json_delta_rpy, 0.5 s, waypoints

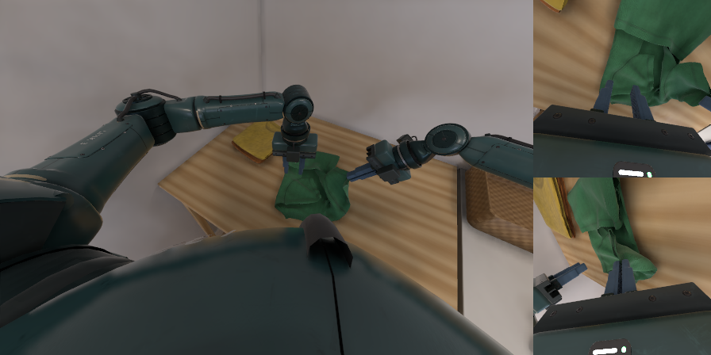R 471 -147 867, 4 59 -81, -7 -81 -59, 3. L 457 24 865, 0 -9 -100, 5 -99 9, 32. Base. Head 14 53. Camera 101 18 1277, 59 15 -79, 25 -97 0

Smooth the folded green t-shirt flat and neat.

{"right": {"position": {"x": 0.1, "y": 0.0, "z": 0.1}, "grip": 0.05}, "left": {"position": {"x": 32.2, "y": 55.3, "z": 6.6}, "rotation": {"roll": -4.4, "pitch": -0.2, "yaw": -5.1}}, "base": {"forward": 0.1, "left": 0.1, "turn_left": 0.0}}
